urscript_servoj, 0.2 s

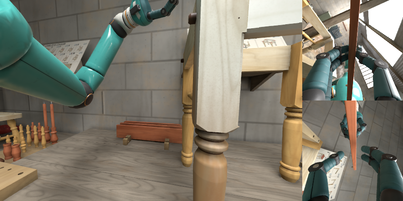R joints 127 58 -68 124 20 -28 67, 426 151 1281, 36 93 9, -45 8 89, 40, tips 0 -29 145, 12 28 146, -12 28 147. L joints 56 61 30 103 136 -71 128, 436 260 1281, 18 -97 17, -45 7 89, 9, tips 0 12 145, 12 -14 146, -12 -15 147. Torso joints 405. Base. Head 46 5. Camera 163 66 998, 69 71 -9, 72 -70 0
servoj([2.2226, 1.0053, -1.1869, 2.1691, 0.3455, -0.4963, 1.1778]) # right
rq_move(174) # right
set_thumb([0.000, -0.029, 0.145]) # right
set_index([0.012, 0.028, 0.146]) # right
set_middle([-0.012, 0.028, 0.147]) # right
servoj([0.9772, 1.0590, 0.5266, 1.7961, 2.3772, -1.2427, 2.2321]) # left
rq_move(236) # left
set_thumb([0.000, 0.012, 0.145]) # left
set_index([0.012, -0.014, 0.146]) # left
set_middle([-0.012, -0.015, 0.147]) # left
set_torso([0.405])
set_base([0.000, 0.000, 0.0000])
set_head([0.8001, 0.0900])

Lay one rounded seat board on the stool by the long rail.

servoj([2.2222, 0.9364, -1.1806, 2.1135, 0.3302, -0.5116, 1.1721]) # right
set_thumb([0.000, -0.030, 0.145]) # right
set_index([0.012, 0.028, 0.147]) # right
servoj([0.9768, 1.0579, 0.5266, 1.7983, 2.3773, -1.2392, 2.2331]) # left
rq_move(255) # left
set_thumb([0.000, -0.014, 0.130]) # left
set_index([0.012, 0.011, 0.133]) # left
set_middle([-0.012, 0.011, 0.135]) # left
set_head([0.7990, 0.0901])
